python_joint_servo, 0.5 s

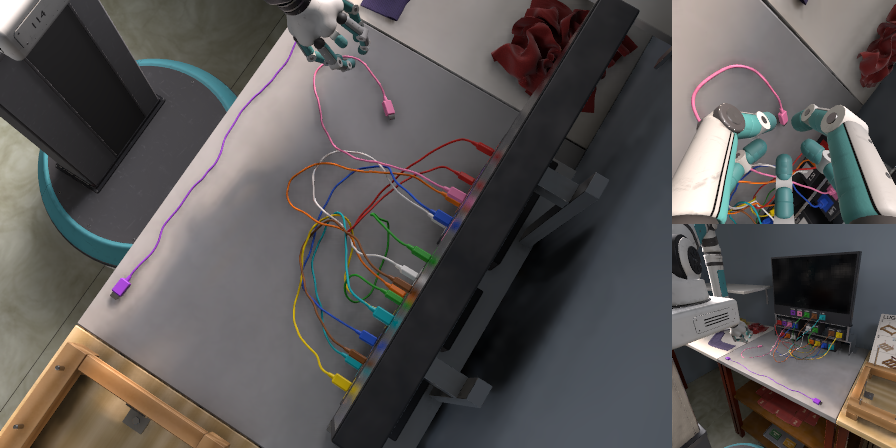R joints -40 56 125 23 -37 37, 466 265 118, 56 16 -81, 80 -38 47, 37, tips 0 -26 147, 25 -8 147, 15 21 147, -16 22 147, -25 -8 147. Torso joints 875. Base. Camera 748 -245 1274, -11 19 -98, 85 53 1
arm.servo_j([-0.699, 0.974, 2.186, 0.402, -0.638, 0.645])
arm.gripper.move(0.037)
arm.move_thumb(0.000, -0.026, 0.147)
arm.move_index(0.025, -0.008, 0.147)
arm.move_middle(0.015, 0.021, 0.147)
arm.move_ring(-0.016, 0.022, 0.147)
arm.move_little(-0.025, -0.008, 0.147)
torso.move(0.875)
base.move(0.000, 0.000, 0.000)

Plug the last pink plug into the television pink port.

arm.servo_j([-0.784, 0.966, 2.118, 0.841, -0.587, 0.563])
arm.move_index(0.024, -0.008, 0.147)
arm.move_middle(0.015, 0.021, 0.146)
arm.move_ring(-0.016, 0.021, 0.147)
arm.move_little(-0.025, -0.009, 0.147)
